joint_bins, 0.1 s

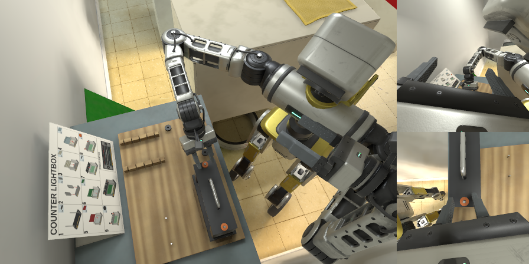R joints 93 72 -92 131 -82 59 -13, 361 -161 1049, 18 49 -85, 94 -34 0, 40. L joints 74 2 -1 119 92 -92 160, 298 18 1430, 0 -100 -6, -84 3 -53, 110. Torso joints 466. Base. Camera 576 43 1845, -31 -34 -89, -69 72 -3

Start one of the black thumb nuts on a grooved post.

133 127 132 126 137 140 119 104 128 128 128 128 128 128 128 255 128 128 128 128
